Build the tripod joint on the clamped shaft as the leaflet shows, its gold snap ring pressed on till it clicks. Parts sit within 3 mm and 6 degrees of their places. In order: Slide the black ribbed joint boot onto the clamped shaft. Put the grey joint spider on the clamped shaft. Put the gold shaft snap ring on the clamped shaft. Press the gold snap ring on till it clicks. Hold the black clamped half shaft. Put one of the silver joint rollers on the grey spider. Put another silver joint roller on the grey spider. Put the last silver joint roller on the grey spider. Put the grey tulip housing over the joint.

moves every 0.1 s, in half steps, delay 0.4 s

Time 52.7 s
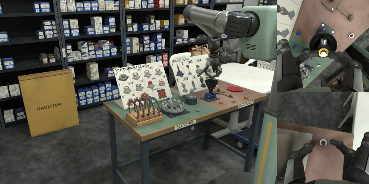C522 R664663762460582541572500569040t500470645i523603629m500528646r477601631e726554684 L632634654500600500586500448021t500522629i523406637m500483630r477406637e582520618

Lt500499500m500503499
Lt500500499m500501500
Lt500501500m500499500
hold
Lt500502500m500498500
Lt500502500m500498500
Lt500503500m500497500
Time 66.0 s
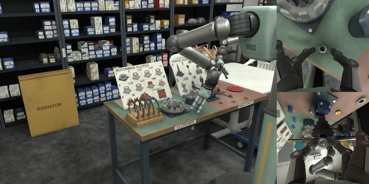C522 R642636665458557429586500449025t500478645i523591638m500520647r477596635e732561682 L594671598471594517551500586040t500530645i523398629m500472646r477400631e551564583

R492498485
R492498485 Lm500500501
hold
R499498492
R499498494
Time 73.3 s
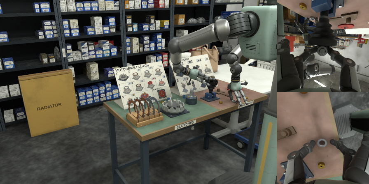C522 R673674633509600502525500403040t500470645i523602629m500528646r477602629e710567678 L623638653594534498502500600026t500521645i523408638m500478646r477410638e555565588

R502502500500500500500t500505500 Lm500499500
Rt500505500m500496500 Lt500504500m500497500
Rt500505500m500496500 Lt500508500i500496497m500494500r500495497
Rt500506500m500501500 Lt500507500i500493494r500493495
Rt500503499i500500501m500497499 Li500491493m500497500r500490493
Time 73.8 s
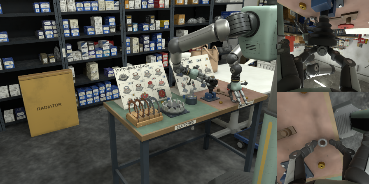C522 R673675633509600502524500403030t500476645i523602629m500524646r477602629e710567678 L624638654594534498502500600029t500523645i523408638m500476647r477410638e555565588

Rt500503499i500496504m500495499r500496503 Li500493494
Rt500504498i500494505m500493498r500495505 Li500495496r500495496
R504498498i500495504m500494499r500494505 L498498496t500502500m500499500r500497498
R504486498501502504500i500497502r500494505 L477498497t500506500m500495500r500498498
R500470498504506514500i500496503 L453496498t500509500i500499499m500492500
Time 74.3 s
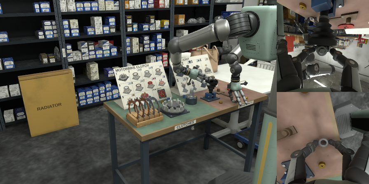C522 R673674633509600502524500403027t500478645i523603629m500523646r477602629e710567678 L624638654594534498502500600041t500530645i523401632m500471647r477402633e555565588

R496454501506516529500i500495504 L429486495t500511500m500489500
R492448501507522541500 L416476489t500511500m500490500
R488454500508524547500 L415462485r500498498
R484460498506524550500 L419452480r500498498
R484468500506520544500e640516474 L431454481
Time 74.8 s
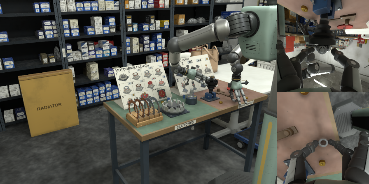C522 R672670633501600504521504402026t500479645i523596635m500522647r477594636e717565680 L616637653594534498502500600052t500535645i523398629m500466647r477400632e554562588

R486474502507514535500i500501499r500499500e632524461 L441460481r500495496
R486478502506512529500e611528455 L452464484
R486480502504510530500e589530452 L450466486
R484480500504510530500i500499501r500498501e566536451 L446464485
R484478502506512531500e548546449 L439460482r500498498
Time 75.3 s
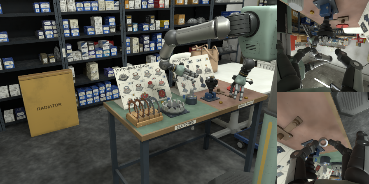C522 R667660633464592514496513401026t500479645i523592638m500522647r477594637e749567676 L594627650594534499501500600069t500544645i523398629m500458647r477403634e549550586

R482476502506514533500e534552447 L435456480498500500500
R478474501509518535500i500501499e513564446 L435456480
R474472501513524537500 L437458482r500498498
R472470502517528536500 L452468486r500497497
R472468500517532534500i500499500m500494498e469594419 L470480490
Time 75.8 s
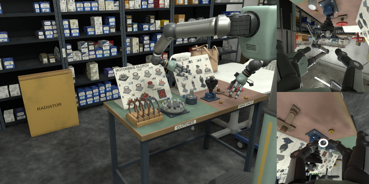C522 R663654634445581522483514403026t500479645i523593637m500522647r477591637e764575666 L580617646594534499501499600069t500545645i523398629m500458647r477399630e547542585

R469468498518536534500e473600388 L487490496
R469466498521542536500e474598362 L498496496
R467466498523546537500e467588351
R466464498523548539500e457574340
R464462501521546540500e450556345
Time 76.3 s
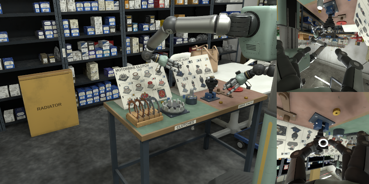C522 R655645636431555547453516413026t500479645i523592637m500522646r477591638e761600643 L565608643594535499501500600069t500545645i523398629m500458647r477399631e547534586

R466462502519540538500e445538368
R472468502516528530500e451522401
R482478500510516519500e468510438
R494488501505508509500e482504466
hold
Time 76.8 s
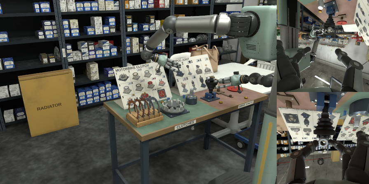C522 R647636637442524578422509438026t500479645i523591637m500522646r477591638e753616611 L565608642594534499501500600069t500545645i523398629m500458647r477399631e547534586

R502498498500500502500
hold
hold
hold
hold
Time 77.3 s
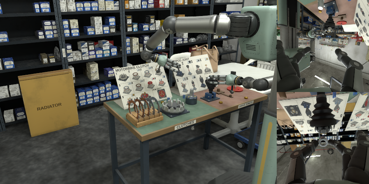C522 R642631637452509587413501451026t500479645i523591637m500522646r477591638e745619595 L565608643594534499501500600069t500545645i523398629m500458647r477399631e547534586

hold
hold
R504498499
R504498501 L506496499
R504500501
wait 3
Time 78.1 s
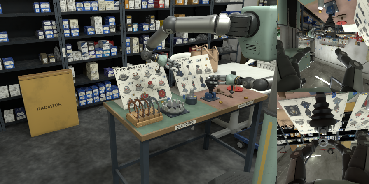C522 R642631637451509587413500451026t500479645i523591637m500522646r477591638e745619596 L565608642594534499501500600069t500545645i523398629m500458647r477399631e547534586

R500516500e500498488
R496534502e501498474
R495532507e497500476
R494520513e496500486
R494510515e495500493
R496504515e497500494
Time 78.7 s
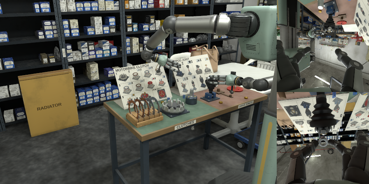C522 R642634638451508587413500451026t500479645i523591637m500522646r477591638e746619593 L565608643594534499501500600069t500545645i523398629m500458647r477399631e547534586

R496500513e497500494
R496498515e497500492
R496500513e497500492
R498498512e495500493
R499498506
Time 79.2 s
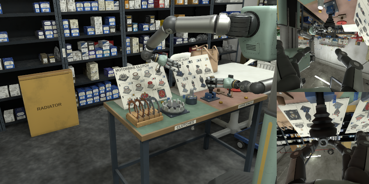C522 R639638641451508587413500451026t500479645i523591637m500522646r477591638e745619590 L565608643594534499501500600069t500545645i523398629m500458647r477399631e547534586

hold
hold
Rt500502500m500496499
Rt500501500m500499500
Rt500499500m500501500
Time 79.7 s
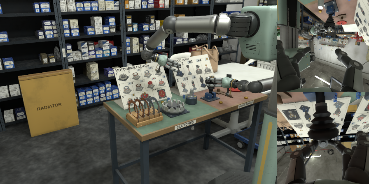C522 R638638644451509587413500451025t500479645i523591637m500522646r477591638e744618588 L565608642594534499501500600069t500545645i523398629m500458647r477399631e547534586

hold
Rt500499500m500501500
R502500500t500499500m500501500
Rt500497500m500503500
Rt500492500i500504498m500506500r500504498
Ri500507495r500508495
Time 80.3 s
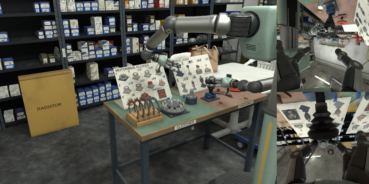C522 R638638644451509587413500451028t500478645i523591637m500523646r477591638e744618588 L565608643594534499501500600069t500545645i523398629m500458647r477399631e547534586

Ri500508494m500503500r500509494
Ri500506495r500507494
Ri500505496
R505498495t500501500i500504497m500499500r500503497
R515498478500498500500t500501500r500504496
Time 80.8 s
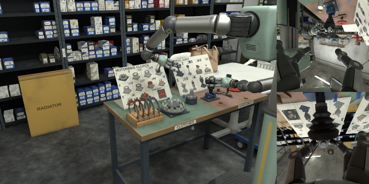C522 R638638644451509587413500451038t500472645i523595635m500528646r477595636e744618588 L565608643594534499501500600069t500545645i523398629m500458647r477399631e547534586

R523500457500492498500r500504496e531488476
R508496440499470492500e564480496
R487492433496448484500
R465490444494436485500
R445490465492434487500
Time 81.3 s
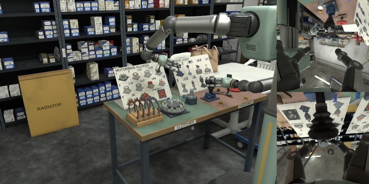C522 R639638642451509587413500451041t500470645i523603629m500529646r477599633e746618588 L565608643594534499501500600069t500545645i523398629m500458647r477399631e547534586

R437492482490442487500
R434492492488448483500r500504496
R436490502485458480500
R437490510485466474500
R438490516485472466500
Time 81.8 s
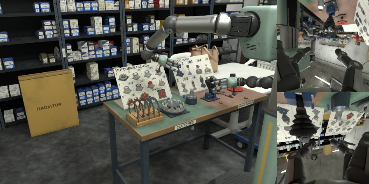C522 R631637627417521552448505415040t500471645i523602630m500528646r477598633e762613606 L566607643594534499501500600069t500545645i523398629m500458647r477399631e547534586

R440490522487478459500r500504496
R450490523491486463500e410486596
R460492521494490467500e409480588
R466496517496490470500e406482565
R466494517496492470500r500504496e391482546
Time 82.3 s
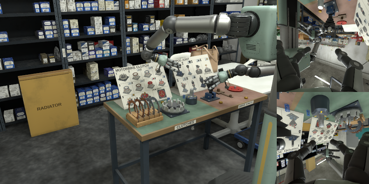C522 R613636628414547519479500402040t500471645i523602630m500528646r477598633e750612630 L565608642594534499501500600069t500545645i523398629m500458647r477399631e547534586

R466502515496490468500e374478538
R462510515495488464500e360464538
R460514515497488462500e356446541
R471518510498488468500r500504496e387446529
R488526504497490474500e426458520
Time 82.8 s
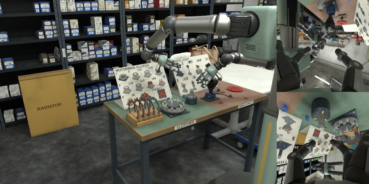C522 R603636633428569509487500401040t500471645i523602630m500528646r477598633e730608645 L565608643594534499501500600069t500545645i523398629m500458647r477399631e547534586

R502520500498494484500e461474513
hold
R504500498r500504496
hold
hold
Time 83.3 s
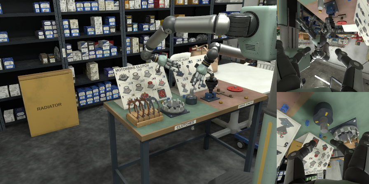C522 R595642637452588501498500400040t500471645i523602630m500528646r477597634e699596655 L565608643594534499501500600069t500545645i523398629m500458647r477399631e547534586

R502498500
Rr500504497
hold
hold
Rr500504496
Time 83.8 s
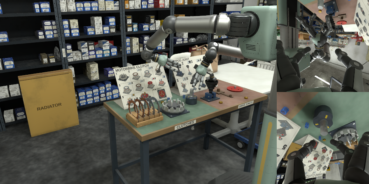C522 R595642636453588501498500400040t500471645i523602630m500528646r477597634e698595655 L565608643594534499501500600069t500545645i523398629m500458647r477399631e547534586

Rr500504497
hold
hold
R503516494
R502536488
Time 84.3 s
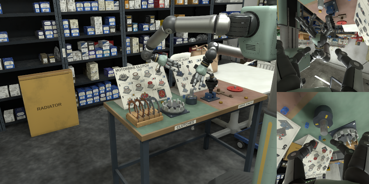C522 R595642636453588501498500400040t500471645i523602630m500528646r477600632e698596655 L565608643594534499501500600069t500545645i523398629m500458647r477399631e547534586

R503542490
R501540494
R502530498
R504518498
R504508499
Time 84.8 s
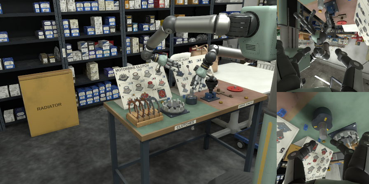C522 R595649635453588501498500400040t500471645i523602630m500528646r477603629e700598653 L565608643594534499501500600069t500545645i523398629m500458647r477399631e547534586

hold
hold
hold
Rt500503500m500497500
Rt500505500m500495500
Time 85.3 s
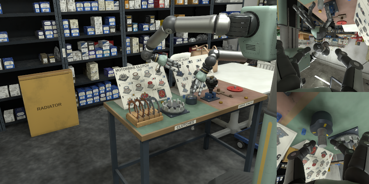C522 R595653634453588501498500400040t500471645i523602630m500528646r477603629e702599653 L565608643594534499501500600069t500545645i523398629m500458647r477399631e547534586

hold
Rt500505500m500495500
Rt500505500m500496500
Rt500505500m500496500
Rt500505500m500496500
Rt500499500m500496500
Rt500499500m500496500
Rm500495500
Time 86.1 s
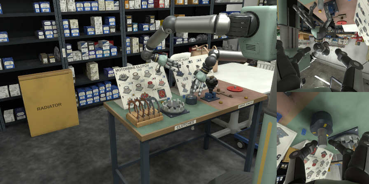C522 R595653634453588501498500400027t500477645i523602630m500522646r477603629e702599653 L565608643594534499501500600069t500545645i523398629m500458647r477399631e547534586

Rt500510497i500499500m500488496r500499501
Rt500527488i500497502m500464480r500495505
Rt500541475i500495504m500449458r500494505
Rt500543471i500494505m500447451r500494505
R502490498500498498500i500495504m500446451r500494505
R504474498500496498500t500541473i500496503r500494505
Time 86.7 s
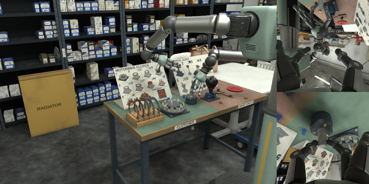C522 R595653634453588501498500400020t500478645i523601631m500516646r477602629e702599653 L565608642594534499501500600069t500545645i523398629m500458647r477399631e547534586

R502448498502490498500i500497502r500493505
R500416498504480498500i500497502e460452531
R502390498503468496500e447414559
R504380501503456492500i500498501r500496503e445382576
R511386505505450489500r500495503e455368572
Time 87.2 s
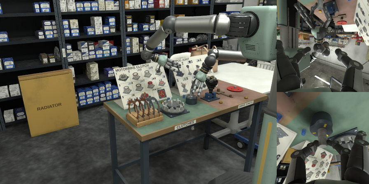C522 R595652634455589500501500400017t500481644i523592638m500516646r477594637e700597653 L565608643594534499501500600069t500545645i523398629m500458647r477399631e547534586

R517394508503448492500e472366564
R526402511501448494500i500497502r500499500e489372556
R534410514499448496500i500496502r500499500e504384546
R543418519499448496500r500498501e513394537
R552424526498446498500i500498501r500496502e524400533
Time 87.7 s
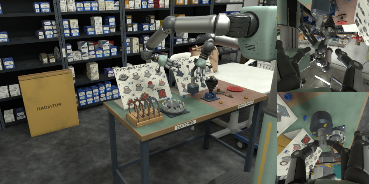C522 R596626635463592487536502407017t500481644i523588641m500516646r477586642e689569670 L565608643594534499501500600069t500545645i523398629m500458647r477399631e547534586

R561436532496446499500i500497501r500496502e538406529
R569450537496448501500e548400528
R578460538494448503500e555404521
R586466543492448503500i500496501r500497501e558410515
R588476545491452505500e560418508
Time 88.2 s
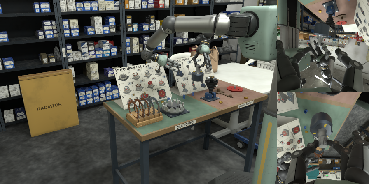C522 R607607640477593471576499435017t500481644i523584643m500516646r477583643e695542680 L565608643594534499501500600069t500545645i523398629m500458647r477399631e547534586

R584490542493460505500e553442505
R564504530494472503500e533470502
R534516516496482502500
R509514505498492500500
R500504498
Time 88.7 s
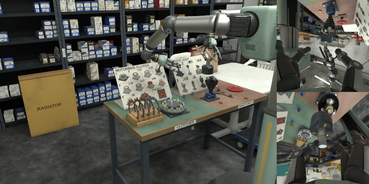C522 R626600650489590458596499471017t500481644i523579644m500516646r477579645e708523684 L565608643594534499501500600069t500545645i523398629m500458647r477399631e547534585

hold
hold
R506492499500500502500
hold
hold
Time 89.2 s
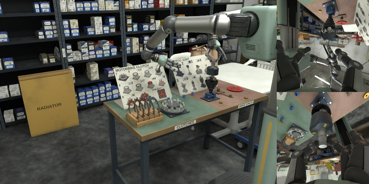C522 R634604654494588453599499486017t500481644i523578645m500516646r477578645e712521684 L565608643594534499501500600069t500545645i523398629m500458647r477399631e547534586

hold
hold
L504498498
hold
hold
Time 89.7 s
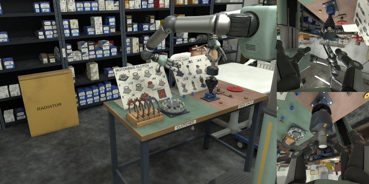C522 R635604654494588454599500486017t500481644i523578645m500516646r477578645e712521684 L565608643594534499501500600069t500545645i523398629m500458647r477399631e547534585

hold
hold
hold
hold
hold
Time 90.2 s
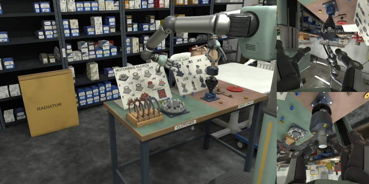C522 R634604654494588454599500486017t500481644i523578645m500516646r477578645e712521685 L565608643594534499501500600069t500545645i523398629m500458647r477399631e547534586

R503504496
R503516496500498498500
R503524496
R502524498498500500500
R504524499
R504522501
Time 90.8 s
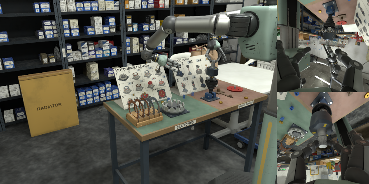C522 R634605653494588454599500486017t500481644i523578645m500516646r477578645e712522685 L565608643594534499501500600069t500545645i523398629m500458647r477399631e547534586

R504522499
R504520498
R504518498
R502514500
R502502500
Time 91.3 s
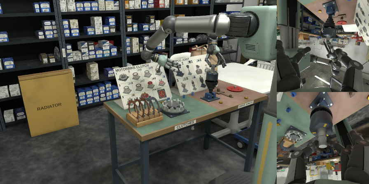C522 R634615653495588453599499487017t500481644i523578645m500516646r477578645e710527685 L565608643594534499501500600069t500545645i523398629m500458647r477399631e547534586

R504496499
hold
hold
R504492499
R504488501
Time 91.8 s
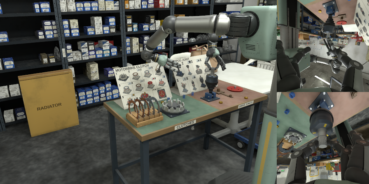C522 R634619653495588453599499487017t500481644i523578645m500516646r477578645e710530685 L565608643594534499501500600069t500545645i523398629m500458647r477399631e547534586

R502488502
hold
R502492500
R502496500
hold
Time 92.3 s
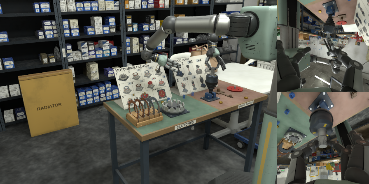C522 R635618654495588453599499487017t500481644i523578645m500516646r477578645e710529685 L565608643594534499501500600069t500545645i523398629m500458647r477399631e547534586

R504494499
hold
hold
R504500498t500523490m500466481
Rt500500499m500499500
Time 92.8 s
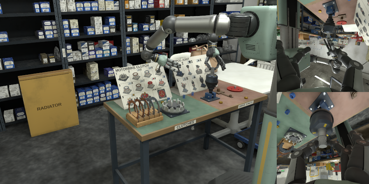C522 R634619654495588453599499487017t500481644i523578645m500516646r477578645e709529685 L565608643594534499501500600069t500545645i523398629m500458647r477399631e547534586

Rt500499500m500500501
hold
Rt500500499m500500499
Rt500499500i500502499m500500499r500502499
Rt500495500i500505498m500505499r500504498
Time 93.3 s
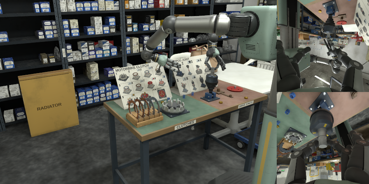C522 R634619654494588453599499487021t500479644i523578645m500518646r477578645e710530685 L565608643594534499501500600069t500545645i523398629m500458647r477399631e547534586

Rt500490501i500514493m500511500r500513493
Rt500486501i500515492m500514500r500517490
Ri500517489r500516490
Rt500494500i500512491m500506500r500512491
Rt500498500i500509493r500508494
R502486500r500505495
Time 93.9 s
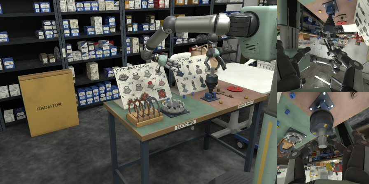C522 R634619654495588453599499487038t500471645i523589639m500527646r477589640e710530685 L565608643594534499501500600069t500545645i523398629m500458647r477399631e547534586

R504464499r500503497
R504438498t500496500i500501499m500504500
R504412498t500493500m500507500
R504402498t500490500m500510500
R504406498e502432488
